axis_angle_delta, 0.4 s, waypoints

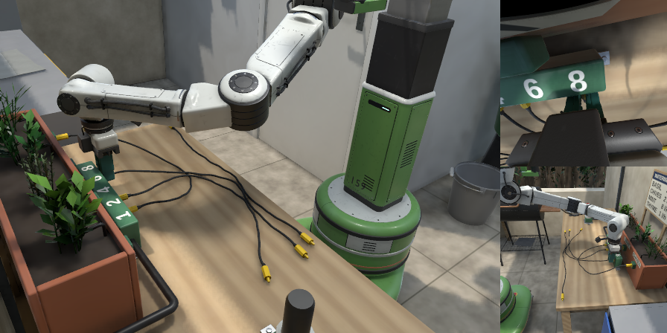R 861 -111 45, 0 0 -100, 0 -100 0, 13. Base. Camera 1110 761 613, -52 -67 -53, -80 59 5

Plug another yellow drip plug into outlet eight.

position: 0.0 0.0 0.0; rotation: 0.60 -0.73 -0.32 0.5; gripper: 2.7
base: 0.0 0.0 0.0
